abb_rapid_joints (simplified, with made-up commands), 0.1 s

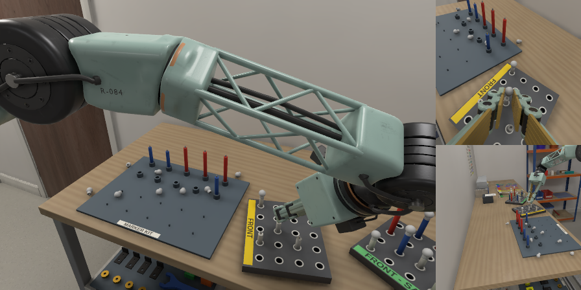R joints 29 64 43 33 95 -126, 953 -304 101, -3 64 -77, 100 4 0, 16. Torso joints 76. Base. Camera 639 -702 547, 30 82 -48, 94 -33 1
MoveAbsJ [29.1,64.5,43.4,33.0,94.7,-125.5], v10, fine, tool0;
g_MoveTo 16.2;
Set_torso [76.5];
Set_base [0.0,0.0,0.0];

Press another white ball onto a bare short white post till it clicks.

MoveAbsJ [29.2,65.0,43.6,32.7,94.2,-125.9], v80, fine, tool0;
g_MoveTo 0.5;
Set_base [0.0,-0.1,0.0];
